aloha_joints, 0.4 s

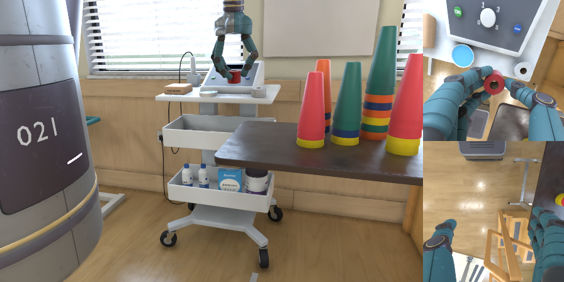R joints -35 58 -17 74 -4 58 -63, 748 130 1107, 0 0 -100, 0 100 0, 202, tips 0 -119 232, 37 116 235, 0 116 235, -37 116 235. L joints 54 38 -35 85 22 36 102, 186 969 970, -4 14 -99, 97 24 0, 54, tips 0 44 231, 37 -14 235, 0 -38 234, -37 -17 234. Torso joints 227. Camera 484 -278 1102, -29 90 -33, 95 30 -3
[0.943, 0.663, -0.604, 1.483, 0.385, 0.621, 1.780, 0.27, 0.000, 0.044, 0.231, 0.037, -0.014, 0.235, 0.000, -0.038, 0.234, -0.037, -0.017, 0.234, -0.607, 1.012, -0.301, 1.284, -0.073, 1.015, -1.103, 1.00, 0.000, -0.119, 0.232, 0.037, 0.116, 0.235, 0.000, 0.116, 0.235, -0.037, 0.116, 0.235, 0.227]

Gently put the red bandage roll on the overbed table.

[0.844, 0.537, -0.556, 1.765, 0.299, 0.445, 1.643, 0.25, 0.000, 0.042, 0.231, 0.037, -0.012, 0.234, 0.000, -0.038, 0.234, -0.037, -0.016, 0.234, -0.609, 1.012, -0.301, 1.285, -0.074, 1.014, -1.101, 1.00, 0.000, -0.119, 0.232, 0.037, 0.116, 0.235, 0.000, 0.116, 0.235, -0.037, 0.116, 0.235, 0.227]
